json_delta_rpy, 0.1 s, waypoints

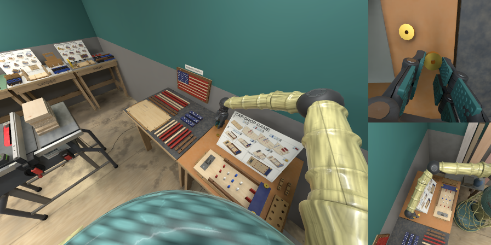R 881 -167 917, 1 0 -100, 80 60 1, 25. Base. Camera 130 12 1686, 69 11 -72, 16 -99 0

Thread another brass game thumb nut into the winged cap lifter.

{"arm": {"position": {"x": -27.5, "y": 16.1, "z": -0.4}, "rotation": {"roll": 0.0, "pitch": 0.7, "yaw": 11.5}, "grip": 0.00}, "base": {"forward": 0.1, "left": 0.0, "turn_left": 0.1}}
